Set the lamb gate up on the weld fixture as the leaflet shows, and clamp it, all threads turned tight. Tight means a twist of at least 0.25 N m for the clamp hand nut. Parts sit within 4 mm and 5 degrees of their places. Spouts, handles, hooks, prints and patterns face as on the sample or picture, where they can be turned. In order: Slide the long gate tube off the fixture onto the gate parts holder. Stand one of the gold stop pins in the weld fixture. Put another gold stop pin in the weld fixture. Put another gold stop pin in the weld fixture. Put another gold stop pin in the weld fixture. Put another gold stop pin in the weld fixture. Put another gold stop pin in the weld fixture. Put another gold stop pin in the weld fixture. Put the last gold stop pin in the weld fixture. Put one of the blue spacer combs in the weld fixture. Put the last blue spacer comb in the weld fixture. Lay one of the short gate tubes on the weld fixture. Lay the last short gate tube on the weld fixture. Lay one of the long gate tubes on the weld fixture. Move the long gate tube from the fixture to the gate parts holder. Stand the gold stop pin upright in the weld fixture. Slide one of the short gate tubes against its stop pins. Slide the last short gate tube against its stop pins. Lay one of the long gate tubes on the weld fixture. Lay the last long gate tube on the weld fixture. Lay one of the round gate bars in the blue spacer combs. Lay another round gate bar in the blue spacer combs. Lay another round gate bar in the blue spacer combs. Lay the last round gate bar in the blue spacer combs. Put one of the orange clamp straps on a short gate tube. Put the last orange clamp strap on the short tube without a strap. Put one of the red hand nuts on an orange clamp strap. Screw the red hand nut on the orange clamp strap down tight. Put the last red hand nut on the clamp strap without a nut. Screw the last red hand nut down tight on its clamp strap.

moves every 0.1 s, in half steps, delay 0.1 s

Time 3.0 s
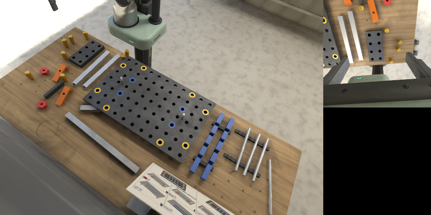C560 R391613432500600500415500553110e447550503

hold
R506510485500502500500
R513526460500508498460
R519542437501516496460
R524552421499522494460
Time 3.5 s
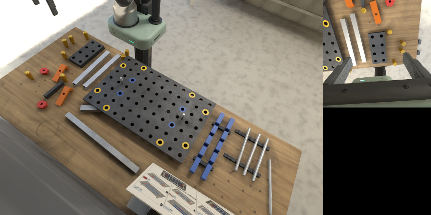C560 R393618424502600501419501559070e444551498

R528558414500526492464
R529558412502528492500
R529558412502530492500
R531558413502528492500
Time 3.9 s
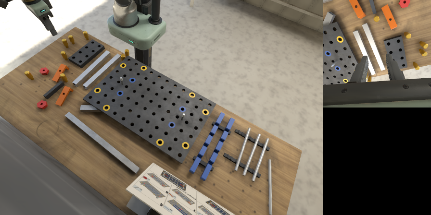C560 R400631405508600501434504575034e437557483

R529558410501528494500
R529558410501528494500
R531558413502528492500
R528558414502528492500
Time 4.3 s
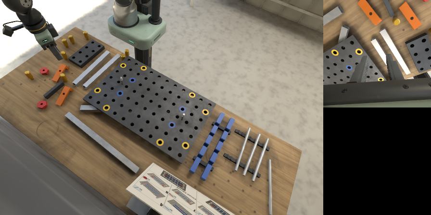C560 R406644385513599501452506587034e433566466

R528560414504528493500
R528562416504528493500
R526570424504528493500
R526578432504528493500
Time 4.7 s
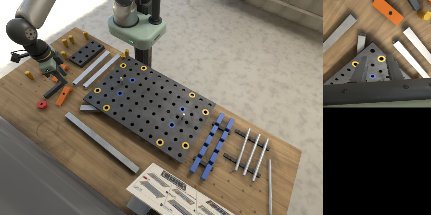C560 R412659367519598501472504596034e431581449

R527588445504528493500
R524596460506528493500
R518590477503524495500
R512576491503520495500
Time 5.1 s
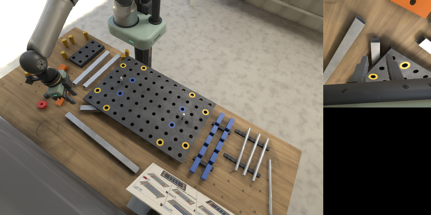C560 R418679357524597501492501600034e430594439

R506548499503512497500
R502520500
R502502500500502500500
R500498500
